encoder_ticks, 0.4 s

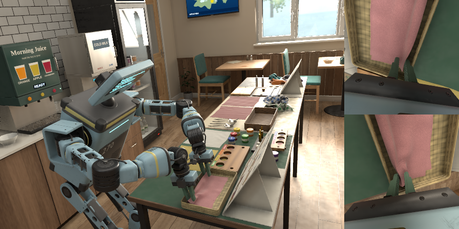R joints 115 29 -95 92 74 -79 -22, 582 -133 28, 21 -2 -98, 98 -5 21, 15. L joints 115 19 -95 84 76 -77 -27, 592 68 28, 20 -2 -98, -98 6 -20, 15. Torso joints 371. Base. Camera 991 -1041 769, -42 85 -33, 91 40 -12
3351,2378,968,3092,2889,1155,1795,15,3355,2268,964,3000,2911,1171,1740,15,371,0,0,2048

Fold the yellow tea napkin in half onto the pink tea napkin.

3386,2382,967,3105,2917,1140,1799,15,3388,2273,964,3014,2937,1157,1744,15,369,0,0,2048
